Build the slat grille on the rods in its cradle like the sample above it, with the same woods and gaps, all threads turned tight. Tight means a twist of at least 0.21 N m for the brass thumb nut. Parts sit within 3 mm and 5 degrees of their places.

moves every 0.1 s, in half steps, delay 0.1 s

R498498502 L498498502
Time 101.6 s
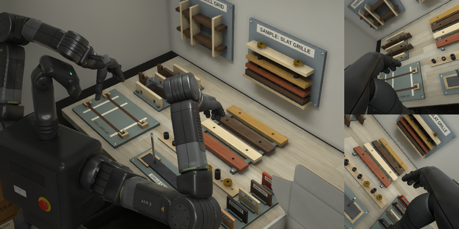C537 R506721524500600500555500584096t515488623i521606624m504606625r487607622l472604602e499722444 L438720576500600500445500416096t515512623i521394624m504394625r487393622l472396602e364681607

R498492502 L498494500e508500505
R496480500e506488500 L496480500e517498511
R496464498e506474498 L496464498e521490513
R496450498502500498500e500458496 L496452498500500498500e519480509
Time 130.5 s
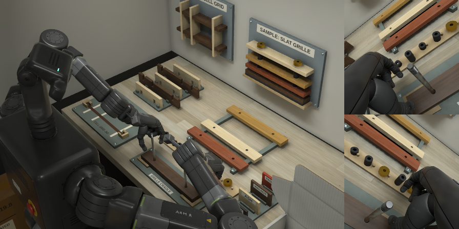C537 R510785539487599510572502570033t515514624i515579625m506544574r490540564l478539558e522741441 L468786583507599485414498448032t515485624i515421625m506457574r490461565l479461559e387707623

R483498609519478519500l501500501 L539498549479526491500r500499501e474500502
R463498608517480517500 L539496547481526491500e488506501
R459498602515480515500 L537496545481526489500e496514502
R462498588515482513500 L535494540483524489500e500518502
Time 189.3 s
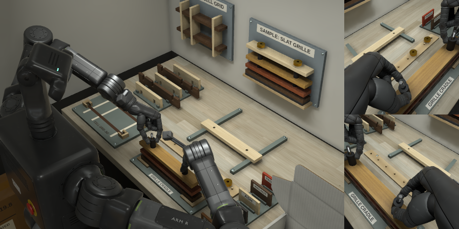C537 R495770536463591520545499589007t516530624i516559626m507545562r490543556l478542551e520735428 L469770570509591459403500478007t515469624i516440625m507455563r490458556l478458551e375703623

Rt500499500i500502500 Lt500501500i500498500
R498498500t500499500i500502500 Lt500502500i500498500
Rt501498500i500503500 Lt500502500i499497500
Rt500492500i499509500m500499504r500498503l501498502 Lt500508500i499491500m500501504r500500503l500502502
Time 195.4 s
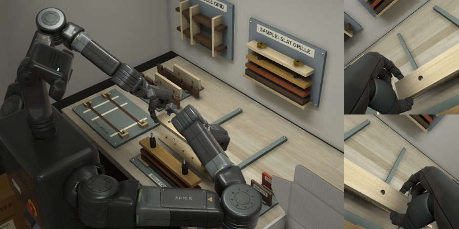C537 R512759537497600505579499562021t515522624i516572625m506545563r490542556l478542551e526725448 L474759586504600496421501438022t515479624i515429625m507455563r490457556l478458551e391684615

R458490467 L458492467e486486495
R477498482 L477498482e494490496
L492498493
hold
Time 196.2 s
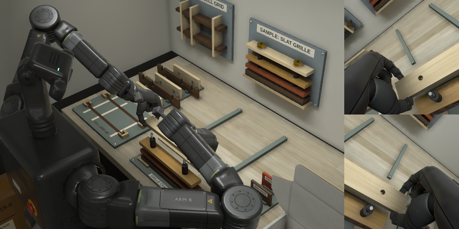C537 R504758531496600504579500562021t515522624i516572625m506545563r490543556l478542551e526724446 L466758580503600495421500438022t515479624i515429625m507455563r490457556l478458551e388682615

R473500480500502500500 L475500480502502500500
R483502487 L483502487
R490502493 L490502493
R496504498 L496504498
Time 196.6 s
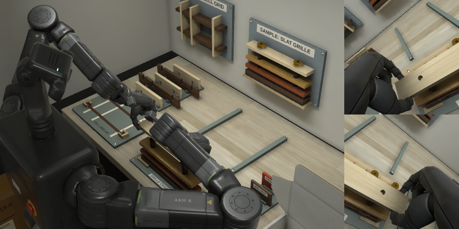C537 R501759529496600504579500561021t515522624i516572625m506545563r490543556l478542551e526725446 L462759577503600496421500439022t515479624i515429625m507455563r490457556l478458551e387682615

R498508498 L498506500
R498510498 L498510500
R498512498 L498512498
R498512500 L498512498
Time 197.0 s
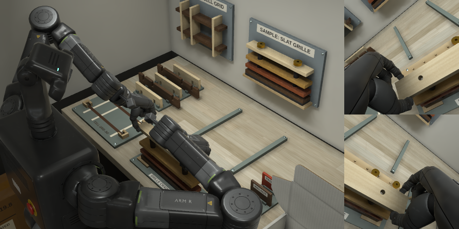C537 R500761528496600504579500561021t515522624i516572625m506545563r490543556l478542551e526726446 L462761578503600496421500439022t515479624i515429625m507455563r490457556l478458551e388683615

R498512500 L498512500
R498512500 L500512500
R498512500 L500512500
R498510498 L498510498
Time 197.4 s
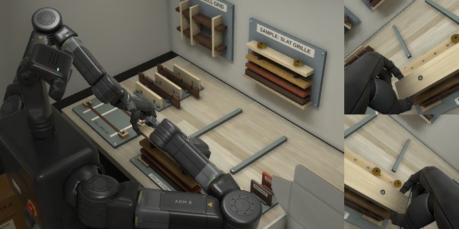C537 R500764528496600504579500561021t515522624i516572625m506545563r490543556l478542551e525727446 L462764578503600496421500439022t515479624i515429625m507455563r490457556l478458551e389685616

R500508498 L498510498
R500504498
hold
R498498500
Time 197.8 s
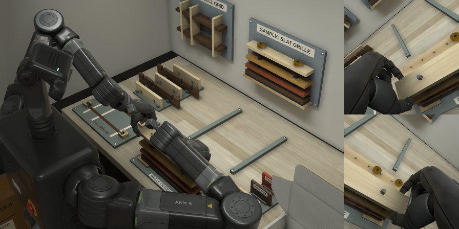C537 R500766528496600504579500561023t515521624i515572625m506545563r490543556l478542551e525729445 L462766577503600496421500439023t515479624i515428625m507455563r490457556l478458551e390686616

hold
Rt501510498i500490498 Lt501489498i501511498
Rt500504500i500497500 Lt500496499i500504499
Rt500499500i500501500 Lt500501500i500499500
Rt500499500i501501500 Lt500501500i500499500
Rt500498500i500502500 Lt500502500i500498500
Rt500498500i500502500 Lt500502500i500498500
Rt500495500i500504500m500500502r500499501l500499501 Lt500506500i500494500m500500502r500501501l500501501
Ri500504500m500499506r500499504 L498496500t500504500m500501506r500503503l500500503
R498494498m500498507l501498505 L498494500r500502506l501502505
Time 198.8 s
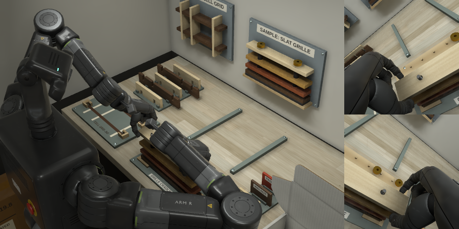C537 R500766528496600504579500561029t515517624i516577625m506545564r490542557l478541551e525729445 L462766577503600496421500439030t515484624i515423626m507455564r490458557l478459552e390686616

R500478498m500499507r500499507l501499504e502482502 L500476500m500500506l500501503e492482493
R504464494m500500505l501499506 L502456498m500500506r500500503l501502503e487472489
R522472477m500500504r500499505 L514442493500494500500r500500502l501501503e501462482
R539492456i499501500m500500502r500500502l501499503 L533444486500486500500r500500502e530458474
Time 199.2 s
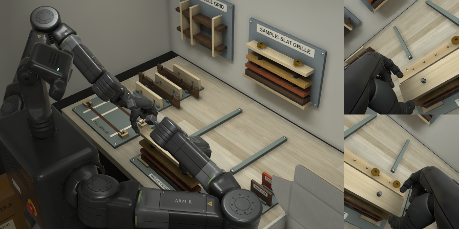C537 R502761527497600504579500561031t515515624i515578625m506543573r490540565l479539558e525725443 L463758577503600496422500438032t515485624i515421625m507456573r490460563l479461557e389681614

R554514441r500500501 L564464474500482502500r500500502e577462461
R562526436i500501500l500500501 L591486462502480502500r500500502l500500501
R554526447 L605498459502478502500m500500501r500500502l500500501
R539518462 L605500461502478500500
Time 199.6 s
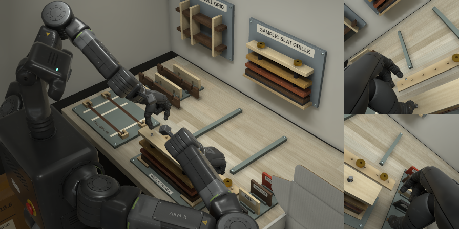C537 R514765515496600504579501561032t515515624i515579625m506543574r490540566l479539559e520725423 L480754571502600497431500427032t515485624i515421625m507456574r490460565l479461559e409676605

R517508483 L603498465500478500500e604504435
L601500464500478500500e599510428
L596514466502476500500e595522426
L590532466502474500500e593536424
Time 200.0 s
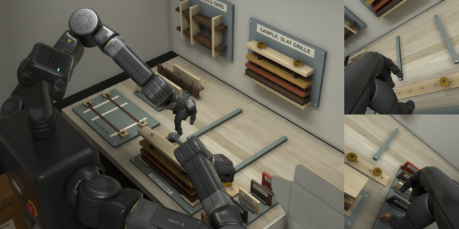C537 R516766513496600504579501561032t515515624i515579625m506543574r490540566l479539559e519726419 L502755563501600498444499417032t515485624i515421625m507456574r490460566l479461559e430678591

L572558473502472500500e584556435
L551584481502472500500e571588461
L524600494502474500500e555614486
R496498502e498502498 L506602500502478500500e536622502
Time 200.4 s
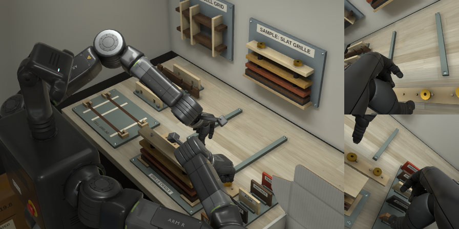C537 R516766513496600504579500561032t515515624i515579625m506543574r490540566l479539559e519725419 L514768559500600499459500409032t515485624i515421625m507456574r490460566l479461559e442689582

Re498498496 L498584502500484498500e522604505
L496562500500488498500e512578501
L496530500e506540498
L496510500500498500500
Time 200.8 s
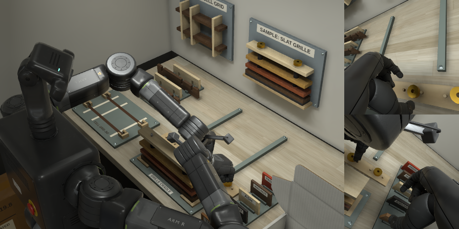C537 R516766513496600504579501561032t515515624i515579625m506543574r490540566l479539559e519725419 L514785559500600500470500405032t515485624i515421625m507456574r490460566l479461559e448712582

hold
hold
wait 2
R496498502 L498496502
hold
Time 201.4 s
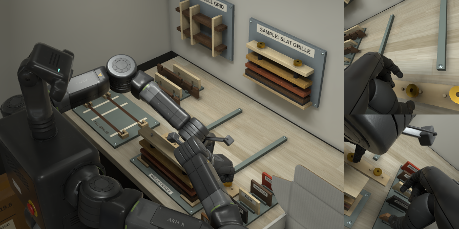C537 R516766513496600504579500561032t515515624i515579625m506543574r490540566l479539559e519725419 L514785559500600500470500405032t515485624i515421625m507456574r490460566l479461559e448712583

L496496502
hold
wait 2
Lt500501500i500498500
Lt500507501i502492501m499499511
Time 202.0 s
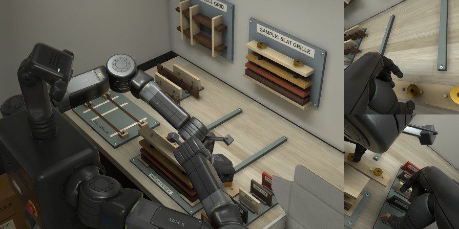C537 R516766513496600504579500561032t515515624i515579625m506543574r490540566l479539559e519725420 L514785559500600500470500405032t515486624i515421625m507456574r490460566l479461559e448712583

Lt500516501i505486501m498487533
Lt500521500i506479499m499457547
Lt500519498i506482498m501443536
Li504489498m502453515
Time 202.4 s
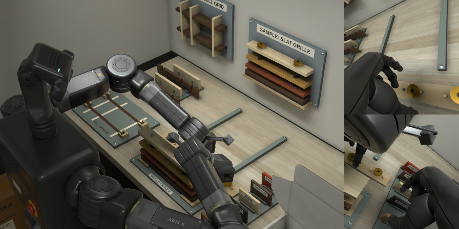C537 R516766513496600504579500561032t515515624i515579625m506543574r490540566l479539559e519725420 L514785559500600500470500405084t515507624i521398625m505418624r490460566l479461559e448712583

Lm501476502
hold
Lm500497500
L498500500t500491501i500505501m500506499
L498504502t500485501i500511501m500511499e500516502
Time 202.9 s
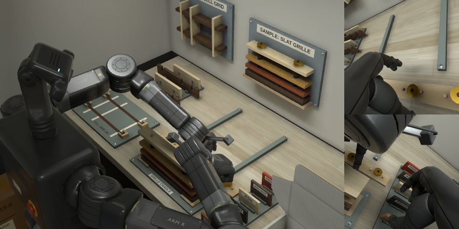C537 R516766513496600504579500561032t515515624i515579625m506543574r490540566l479539559e519725420 L514785559500600500470500405096t515511623i523395624m506395626r490460566l479461559e448712583

L496508504t500486501i500512501m500511500e500522504
R496498502 L496512506t500488500i500511500m500512500e498526506
L496518504t500488500i500511500m500512500e500526502
L498522502t500487500i500510500m500512500e500530500
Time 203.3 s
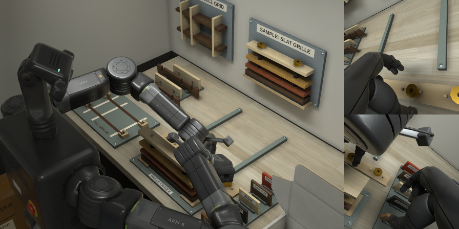C537 R516766513496600504579500561032t515515624i515579625m506543574r490540566l479539559e519725420 L514787560500600500470500405069t515494625i523410626m506410625r490460566l479461559e447717584

L498526500t500495500i501511500m500512500e500532498
L498524500t500497500i501509500m500505500e500532498
L496522500t500498500i500505500m500505500e500530498
L496520502t500497500i500503500e498528500
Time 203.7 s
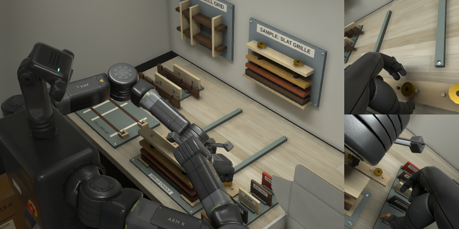C537 R516766513496600504579501561032t515515624i515579625m506543574r490540566l479539559e519725420 L514793560500600500470500405048t515485625i524423626m506422625r490460566l479461559e447723584

L498512502t500500499m500501500e500520498
Lt500495499i500504499m500502499r500500499l500500499
Lt500498500i500500499m500501500r500499500l500500501
Lt500497500i500501500m500502500l501500500
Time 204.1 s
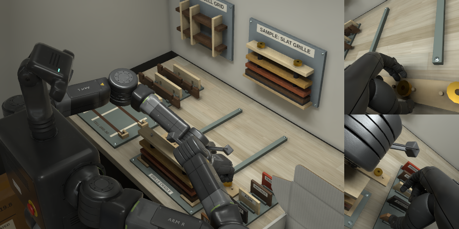C537 R516766513496600504579501561032t515515624i515579625m506543574r490540566l479539559e519725420 L514796560500600500470500405043t515483624i524426625m506424625r490460566l479461559e447726584

Lt500501501i500498501m500500501r500500501
Rt500501500i500499500 Lt500496500i500504500m500504500
Rt500505500i500495500 Li500505500m500505500
Rt500502500i500498500 Lt500495500i500506500m500505500
Rt500503500i500498500 Lt500496500i500505500m500505500
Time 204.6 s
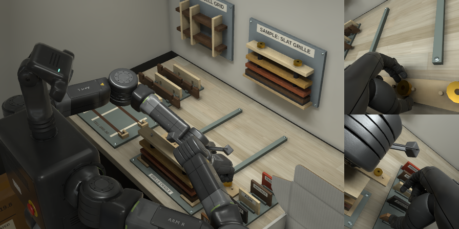C537 R516766513496600504579500561028t515517624i515577625m506543574r490540566l479539559e519725420 L514795560500600500470500405033t515478624i524430625m506429625r490460566l479461559e447726584

Rt500508499i500493499m500500499r500500499l500500499 Lt500496500i500505500m500505500
Rt500502500i500498500m500500501r501500500l501500500 Lt500496500i500506500m500505500
Rt500498500i500501500r500500501 Lt500496500i500505500m500505500
Rr500500501l500500501 Lt500498500i500501500m500501500
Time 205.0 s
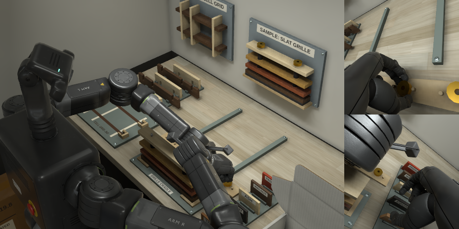C537 R516766513496600504579500561022t515521624i515573625m506543574r490540565l479539559e519725420 L514795560500600500470500405025t515474625i524435626m506434626r490460566l479461559e447726584

Rt500498500 Lt500493498i499503498m500502498r500500498l500500499
Lt501487497i499506498m500505498r500500497l500500497
L496486500t501486496i499507498m500506497r500500497
L496462500t501486496i499508498m500507498r500500497l501500497e496500506
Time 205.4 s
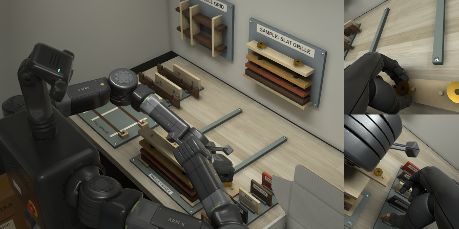C537 R516766513496600504579500561026t515518624i515576625m506543575r490540566l478539560e519725420 L513795560500600500470500405023t515473624i524435625m506435625r490460564l479461557e446725584

L492442503500504500500r500500497e491492515
L481434509500512500500r500500497l500500498
L469434514502522500500r500500497l500500498
L457440521500530500500
